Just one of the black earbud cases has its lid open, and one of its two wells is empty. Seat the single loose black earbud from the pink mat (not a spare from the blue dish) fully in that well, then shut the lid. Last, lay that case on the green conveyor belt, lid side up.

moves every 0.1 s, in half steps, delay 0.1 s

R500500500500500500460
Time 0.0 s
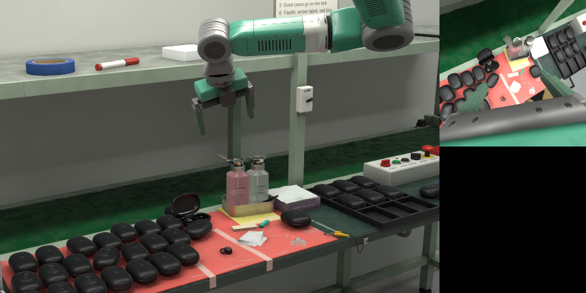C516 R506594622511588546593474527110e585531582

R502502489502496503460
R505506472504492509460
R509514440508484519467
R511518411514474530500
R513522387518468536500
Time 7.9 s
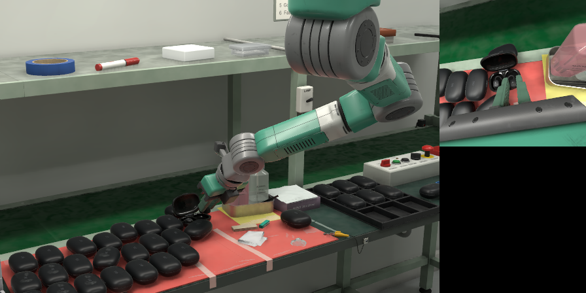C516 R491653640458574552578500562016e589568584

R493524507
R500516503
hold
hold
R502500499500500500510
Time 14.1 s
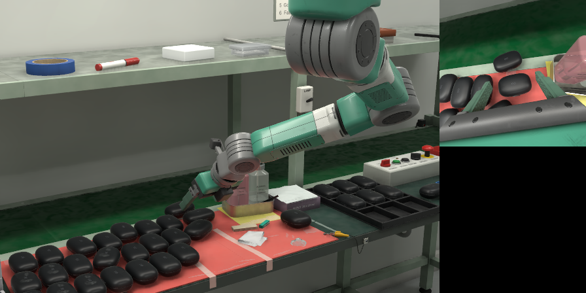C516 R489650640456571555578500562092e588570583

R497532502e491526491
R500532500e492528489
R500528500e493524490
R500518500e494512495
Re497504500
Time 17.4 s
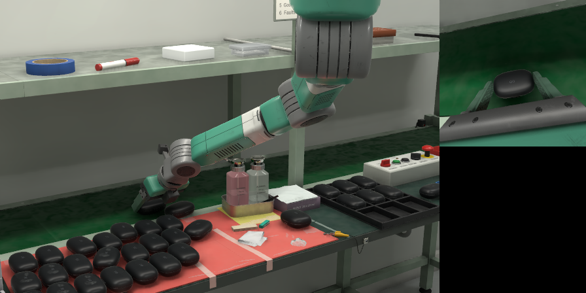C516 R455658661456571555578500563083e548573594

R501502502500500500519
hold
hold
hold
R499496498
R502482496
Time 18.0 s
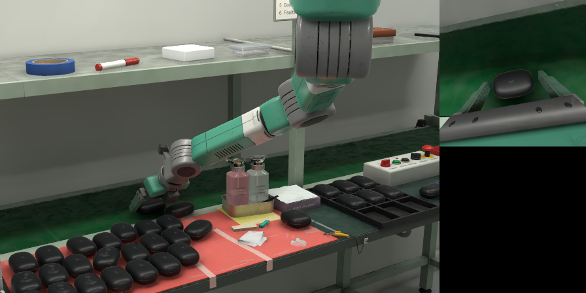C516 R455657661456571555578500563102e548573594

R507462490
R519436479
R529418465
R541416451
R547426442
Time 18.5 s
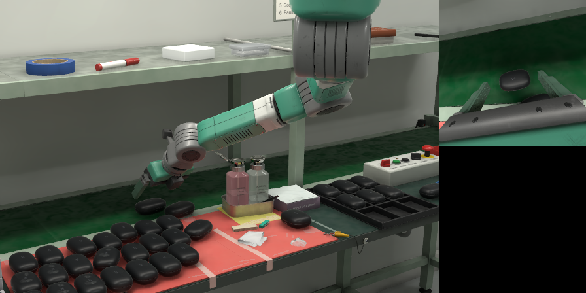C516 R462641654456571555578500563102e561566596

R543444447
R531462461
R515480480
hold
hold
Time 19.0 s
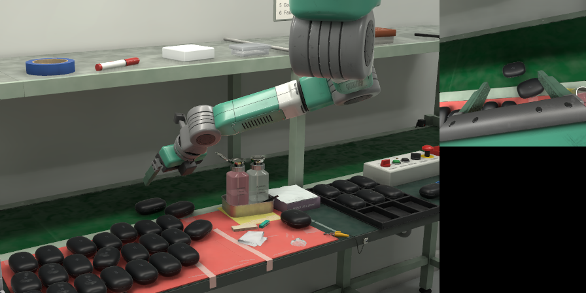C516 R467634647456571555578500563102e572562595

R500500500
hold
hold
hold
hold
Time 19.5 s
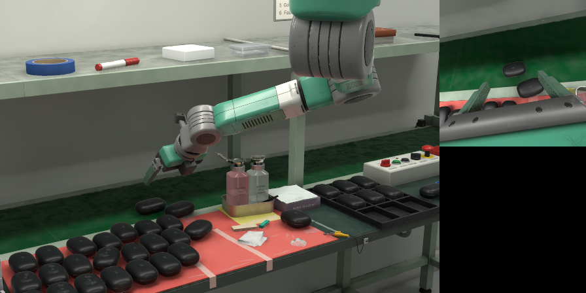C516 R467634647456571555578500563102e572562595

hold
hold
hold
hold
hold
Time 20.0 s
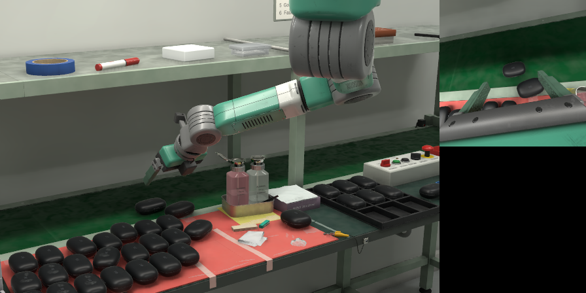C516 R467634647456571555578500563102e572562595

done
